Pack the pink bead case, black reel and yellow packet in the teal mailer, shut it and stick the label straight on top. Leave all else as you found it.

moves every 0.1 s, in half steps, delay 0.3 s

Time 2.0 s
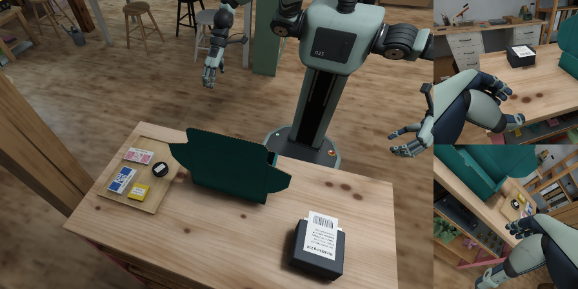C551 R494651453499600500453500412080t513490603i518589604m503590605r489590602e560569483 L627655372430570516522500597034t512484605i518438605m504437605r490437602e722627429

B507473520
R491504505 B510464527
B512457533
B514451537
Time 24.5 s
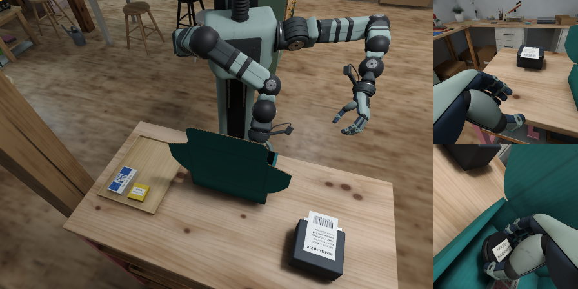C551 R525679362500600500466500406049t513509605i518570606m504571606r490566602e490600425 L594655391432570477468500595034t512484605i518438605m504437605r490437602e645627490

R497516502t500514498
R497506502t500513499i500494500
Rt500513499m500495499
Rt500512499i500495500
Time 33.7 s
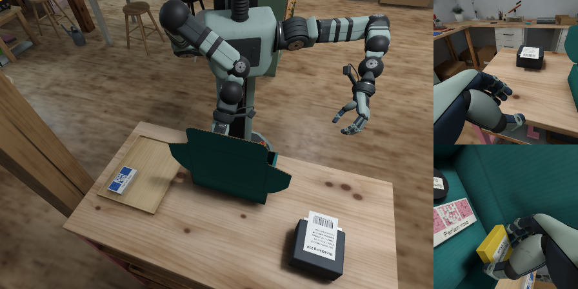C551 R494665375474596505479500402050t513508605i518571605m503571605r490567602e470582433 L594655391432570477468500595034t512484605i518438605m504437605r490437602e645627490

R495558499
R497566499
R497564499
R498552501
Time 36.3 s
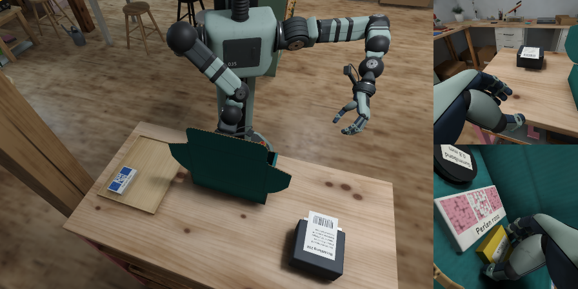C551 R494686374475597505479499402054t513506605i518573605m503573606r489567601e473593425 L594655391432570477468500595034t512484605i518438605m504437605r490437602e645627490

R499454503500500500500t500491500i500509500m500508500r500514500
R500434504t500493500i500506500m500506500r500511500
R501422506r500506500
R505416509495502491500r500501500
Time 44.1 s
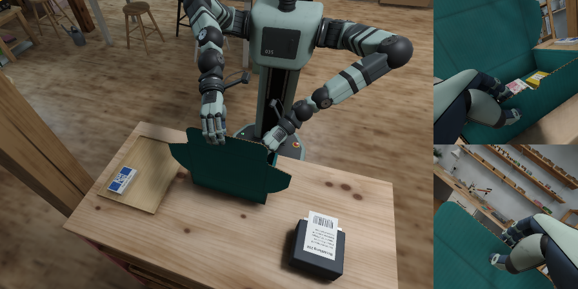C551 R500619352517583447480450416016t513525604i518555605m503552605r489553602e483589469 L526676385439580501541530586014t513475605i518449606m504448605r490448602e625609419

Rt500504500i500496500m500495500r500495500 Li500505500m500505500r500505500
Rt500504500i500496500m500495500r500495500 Lt500500499i500504499m500505500r500505500
Rt500505500i500496500r500496500 Lt501491497i499507497m500501499r500506500
Rt499503500i500496500 Lt502482493i499510495m500502497
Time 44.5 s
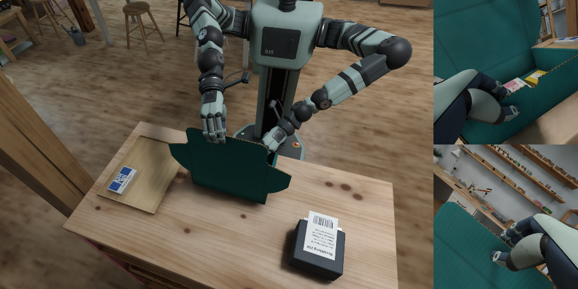C551 R500619352517583447480450416007t513529604i518550605m503546605r489547602e483589469 L526677385439580501541530586004t513470605i518455606m504454606r490454602e625609419

Rt499501500i500498500r500498500 Lt503475489i499512494m500503497
Rt500509496i499495498m500497498r500497500 Lt502475489
Rt502518493i499491496m501495497 Li499513494m500503499r500502500
Rt502523489i499488494m501493496 Lt501476490
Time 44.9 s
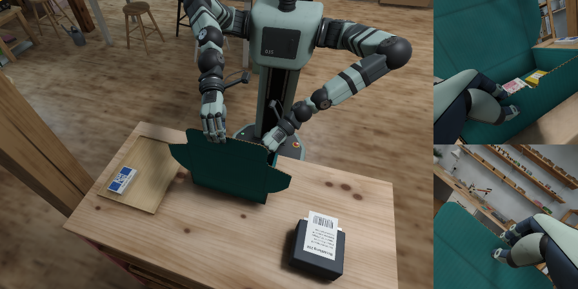C551 R500619352517583447480450416001t513531605i518547606m503543606r489542602e483589469 L526677385439580501541529586000t513470605i517458605m504457603r490460603e625609419

hold
R500496504t502520491r501496498 L499496503
Rm500492496r501495498
R500498504499500498500
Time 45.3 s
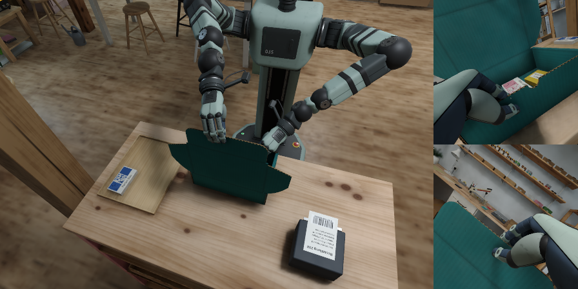C551 R500619352517583447480450416000t514534604i517546605m504543605r489541603e483589469 L526677385440580502541529586000t513469604i514458605m503459603r489462603e625609419

Rm500493496r501496498
hold
hold
R502500508487500505500
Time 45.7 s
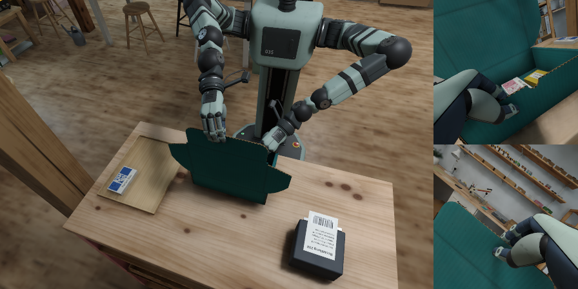C551 R500619352517583447480450416000t514534604i517546605m503542605r489540602e483589469 L526676385440580502541529586000t512469604i514458605m503459603r489462603e625609419

R503500514474500508500e472508511
R505502518468502509500e469510513
R505504518467502510500e473512509
R505504518468500512500
R506506519468500512500
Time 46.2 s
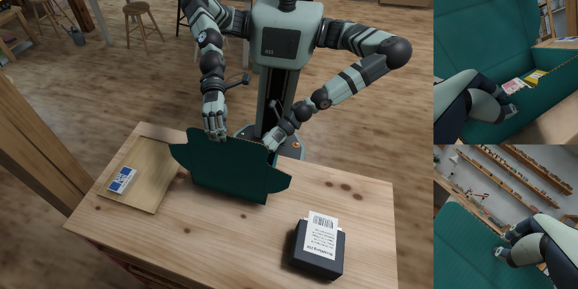C551 R501619353514576437482440422000t514534604i517546605m503542605r489540602e478590472 L526676385440580502541529586000t512469604i514458605m503459603r489462603e625609419

R506510519466500513500
R505512518466498513500t500519491i500486494 Lt501477490i502513494
R505514518466498513500
R504516516467500514500
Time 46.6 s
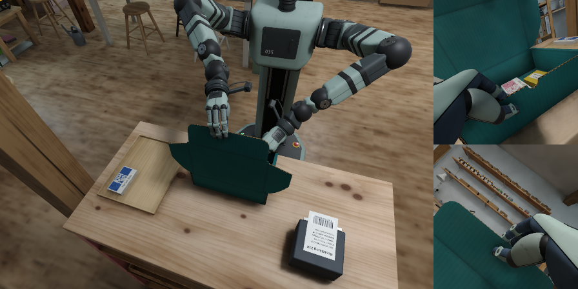C551 R502620356508560420488421440000t514534604i517548605m503542605r489540602e474592473 L526676385440580502541529586000t512469604i514458605m503459603r489462603e625609419

R505518513467500514500 Li499511495m500502499
R504522511467500514500
R502528512470500515500t498518492
R503534510473498518500 Lm501504498r501504498
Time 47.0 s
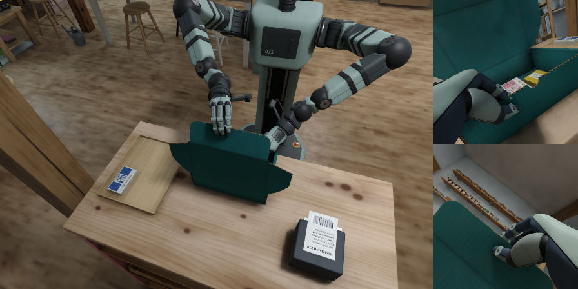C551 R503622360503539408497408461000t515534604i518548605m503543605r489540602e475595470 L526676385440580502541529587000t513469605i518458605m503459603r489462603e625609419

R499544503481498520500 Lt499480491i499514494r501504497
R497548495490496519500
R495546487496496516500t498515493m502491495r501494497
R493542479499498514500
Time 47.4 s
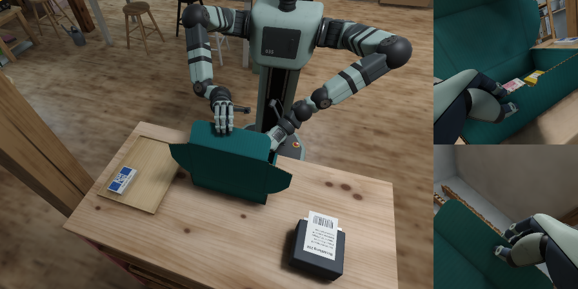C551 R504626362501519402509402481000t514536603i519548605m502543605r489540603e484602460 L526676385439579501541530586000t513467604i518456606m504458604r489461603e625609419

R490536474500498512500t498517492i498488495m501492496
R489532472501498509500t498519491i498490496r502496498 Li497513495m500505497r501503499
R488532470502498508500
R489532472502500508500
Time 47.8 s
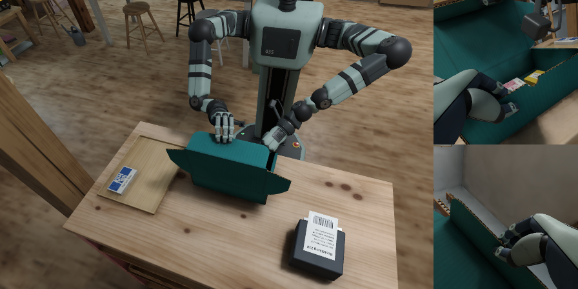C551 R503634359500515401520403485000t514533604i519544604m505543605r489539602e485610456 L526676385439579501541530586000t514467604i520456606m504458603r489462602e625609419

R491524484503500505500
hold
R498512501505500501500
hold
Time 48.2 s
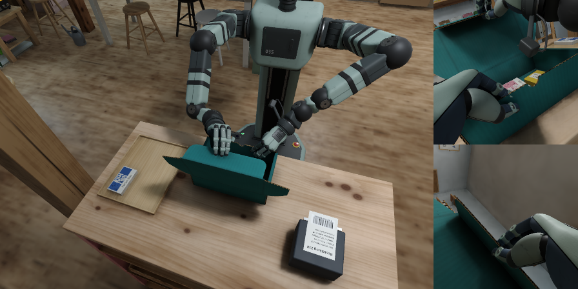C551 R501638352500514401525404487000t514533604i517545604m504545606r490540602e486617454 L526676385439580501541530586000t514468604i519456606m504459603r490462602e625609419

hold
R499502514505500497500t499515494i500493497m500492496r500497498 Lt499484494i498510496m500504498r501502499
R501492525505500493500t499505498i500497499m500497499r500499499 L499498503499500498500t499495498i499503499m500501499r500501500
R503482529508502491500t500499500i500501500m500501500r501500500 Lt500500499i500499500m500499500r500499500
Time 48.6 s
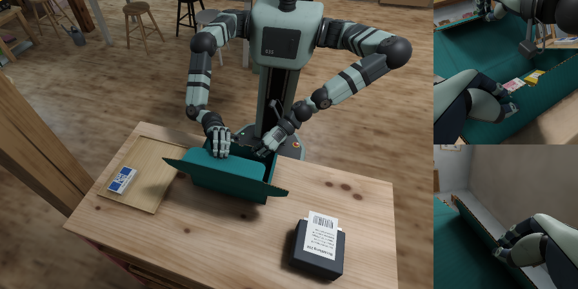C551 R500638352500514401525404486000t514533604i517545605m504545606r490540602e486617454 L526676385439580501541529586000t514468604i519456606m504459603r490462602e625609419

R505476529512502489500r500501500 Lt500501500
R508472530515500487500t500499500i500501500m500502500r500501500 L501498502i500499500m500499500r500499500
R508470530517502486500t500499500i500501500 L501494502t500501500m500499500r500499500
R509470527521502484500t500497500i500503500m500503500r500502500 L505478501t500502500i500497501m500497500r500497500
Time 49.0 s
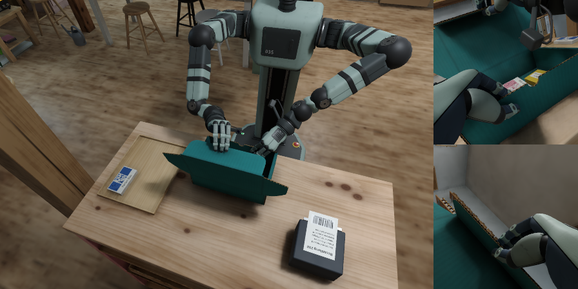C551 R501634358500519402518403481002t514532604i517547605m504546606r490542603e484608457 L526676385440580501541529586001t514469604i519455606m504457603r490461603e625609420

R506468527522502483500t500493500i500507500m500508500r501506500 L514458501499500503500t499506500i499493500m500493501r500492500
R494460542518500487500t499490500i500510500m500511500r501515499e458452559 L530444492501500506500t499509500i499487500m500489501r500488500
R481454559513500490500t499488500i500512500m499512499r500516500 L544440480502500508500t499511500i499488499m500487502r500486500
R460468562513496486500t499491500m499509499r500510500 L559448462502498512500t499511500i499489499m500486501r500486500e566508518
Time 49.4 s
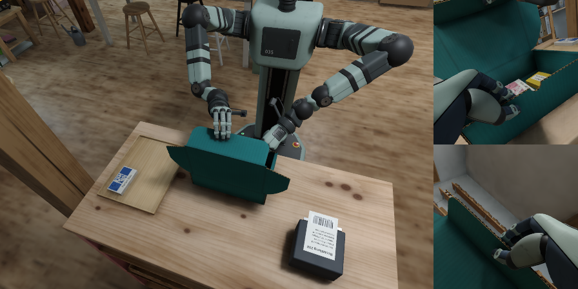C551 R502629363502533406506406467008t514529604i517550605m504549606r490545603e479595467 L527672385439580501541530586007t514472605i519451607m504454604r490457603e627606421

R440486555518492478500m499506500r499508500 L573456447504498519500t500507500m500491501
R434504542519490473500 L579462441503498521500t500503500m500496500r500493500
R434512533520490470500 L578462439503498521500
R434514529520490470500 L574462437505498520500t500499500
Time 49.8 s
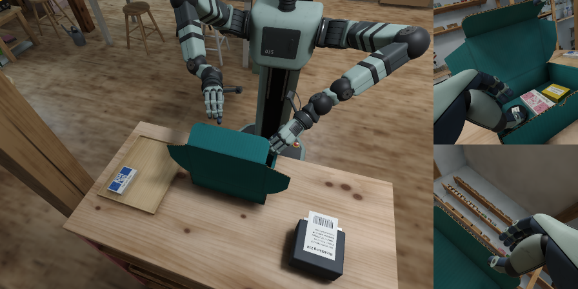C551 R494622376509543410496410456031t513517604i517562605m504562605r490560602e468587483 L540660376432573502537532587034t512484605i518438606m504438605r489441603e642607425

R432514530520490470500 L567462432504498519500
R434514529521490472500 L539464423503498517500
R433516524523490471500 L510466409503498517500
R435520514522490469500 L480474405501498513500
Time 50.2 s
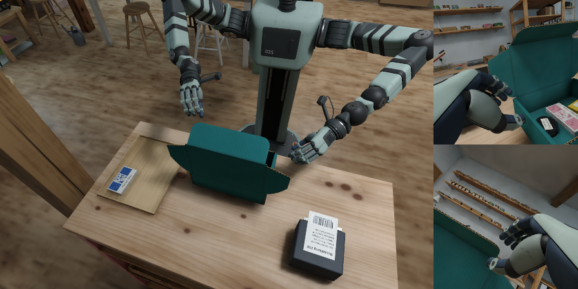C551 R480626383527552419480421443033t512517604i517562605m503563605r489563602e458589495 L556651362422562503530534589034t513484605i518437606m504438605r489437603e651612429

R438524501520490470500 L463478411502498511500
R444528486521490472500 L463482431
R451530471521490472500 L476488454500498504500
R459534448520490470500 L493492479i500501500
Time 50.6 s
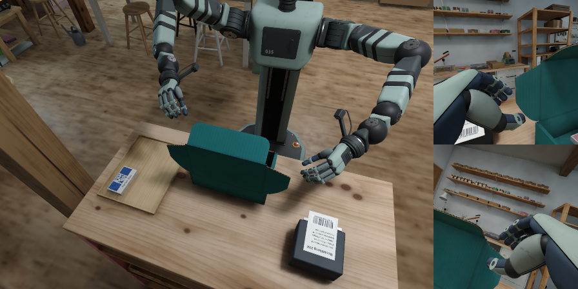C551 R467631386545556430469437429033t512517604i517562605m503563605r489563602e453594500 L553645341416553504526535590034t513484605i518437606m504438605r489437603e638617421

R466538432519492473500 L500496496
R476536438515494478500
R484524456510496485500 L504498502498500501500
R491510480505498493500
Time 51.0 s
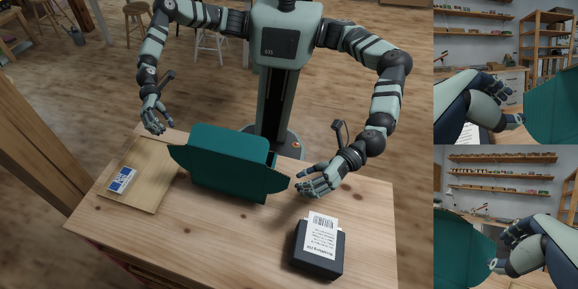C551 R457639375563554443463457418033t512517604i517562605m503563605r489563602e452606487 L549644335415552503525536590034t513484605i518437606m504438605r489437603e630619418

hold
hold
R502498503
R501500502 L501500502
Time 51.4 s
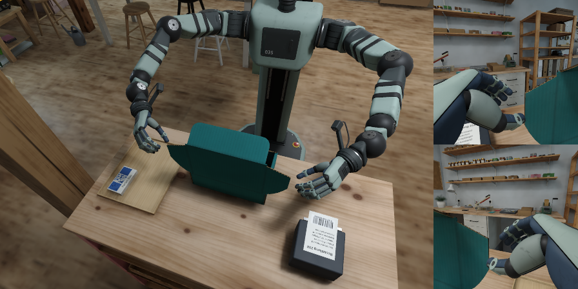C551 R454642369568551448462464415033t512517604i517562605m503563605r489563602e454614480 L549644335414552503525536590034t513484605i518438606m504438605r489437603e631619418

hold
hold
R504498502 L502500503
hold
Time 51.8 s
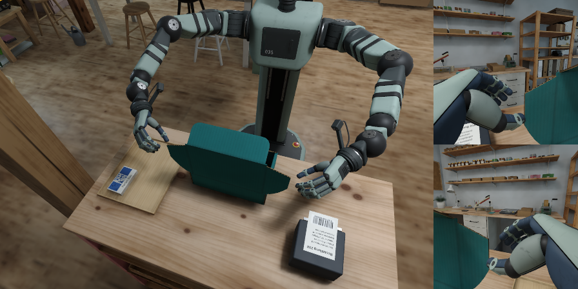C551 R454642369568551447462464415033t512517604i517562605m503563605r489563602e454614480 L549644334414552503525536590034t513484605i518438606m504438605r489437603e630620418

L502500503
L502500503
hold
R503500501502502499500t500503500i500498500m500497500r500496500 L498500504502500499500t500496500i500505500m500503500r500504500
R507502496503502498500t500505500i500496500m500495500r500495500 L491500505504498500500t500495500i500507500m500505500r500506500
R509504492503502498500m500495500r500495500 L487502505504496500500t500495500i500507500m500505500r500506500
R511508491503502498500t500504500i500496500m500495500r500495500 L485504506t500495500i500507500m500505500r500506500
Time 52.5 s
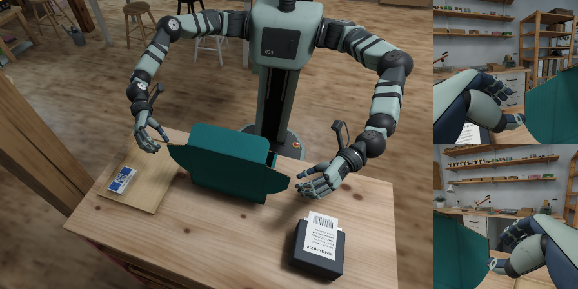C551 R455643369568551447461464415032t512517604i517562605m503562605r489563602e454614480 L549644335415552503525536590032t513483605i518439606m504438605r489438603e630620418

R514508492503502498500t500503500i500496500m500495500r500495500 L483504507503498501500t500496500i500507500m500505500r500506500
R518506495t500503500i500496500m500495500r500495500 L482506508t500496500i500507500m500505500r500506500
R520504498t500503500i500496500m500495500r500495500 L484506509t500496500i500507499m500505500r500506499
R520504498t500503500i500496500m500495500r500495500 L484506509t500495500i500507499m500505500r500506499
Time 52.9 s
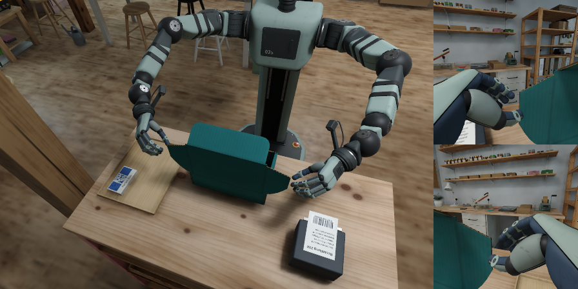C551 R457644366568552448459467415021t513522604i517557605m503556605r489556602e456614478 L546645335414552503523533591018t513477605i518448606m504445605r489446603e629619418

R519504496t500503500i500496500m500495500r500495500 L484504509t500495500i500506500m500505500r500506500
R517506497t500504500i500496500m500495500r500495500 L486504508t500495500m500505500r500505500
R513504499t500504500i500496500m500495500r500495500 L489504509t500495500m500505500r500504500
R510502501t500504500i500496500m500495500r500494500 L491504508t499500500i500501500m500505500r500503500
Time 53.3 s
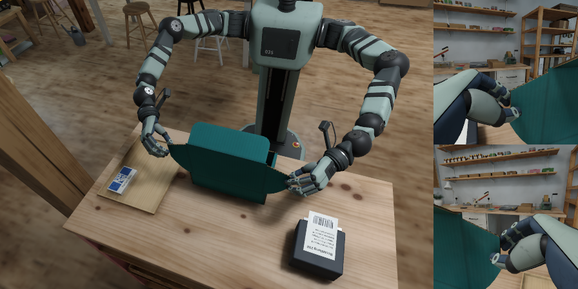C551 R461646365568552448459468415012t513525604i517552605m503550605r489550602e457613477 L542647337414552503523533592006t513472605i518455606m504451605r489453602e627619417

R507500500t500504500i500496500m500495500 L494502506t500495498i500505498m500501499r500504500
Rt500504500i500496500 L498502504t500488495i499510496m500501498r500504500
Rt500499500i500495500 Lt501481492i498513494m500502497
Rt500501500 Lt501480492i498514494m500503498
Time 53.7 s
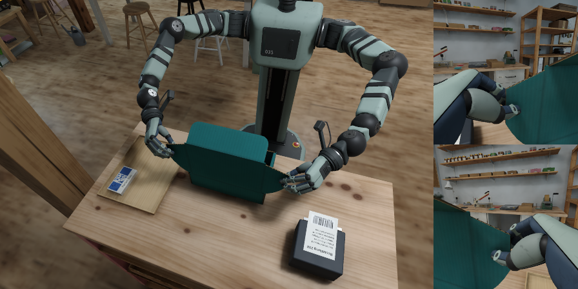C551 R463647364568552448459468415003t513530604i517547605m503544606r489543602e457613476 L540648337414551503523533592002t513471605i518456606m504456605r489458602e626619417

Rt500508497i500497498m500497498r500496500 Lt501482493
Rt501516494i500494496m500495497 Lt502483493r501504498
Rt502521492i500492496m501494497 Lt501483493
R502498503t502519492i499491496r501496498 Lr501503499
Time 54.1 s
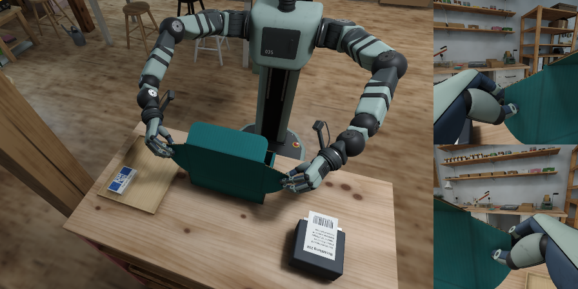C551 R463647364568552448459468415000t513530605i517544605m503542605r489542602e457613476 L540648338414552503523533592000t514467604i518456606m504457603r489460602e626620417

hold
Rt501517493
Rm500493496
hold
